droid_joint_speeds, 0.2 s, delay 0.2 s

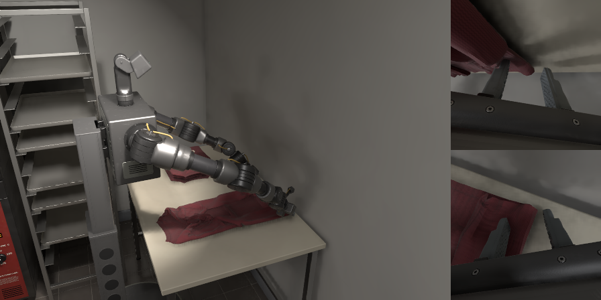R joints 69 18 -122 44 -3 6 -81, 749 -194 23, 57 39 -72, 56 -83 0, 50. L joints 59 6 -82 34 -25 -2 63, 744 68 24, 53 -43 -73, 63 77 0, 46. Torso joints 861. Base. Camera -145 -1463 1079, 36 83 -43, 92 -40 1

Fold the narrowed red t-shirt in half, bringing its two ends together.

[-0.01, -0.02, 0.00, -0.04, 0.00, 0.02, 0.00, 0.55, 0.01, -0.07, -0.02, -0.16, 0.00, 0.09, -0.02, 0.58, -0.001, 0.000, 0.000, 0.00]
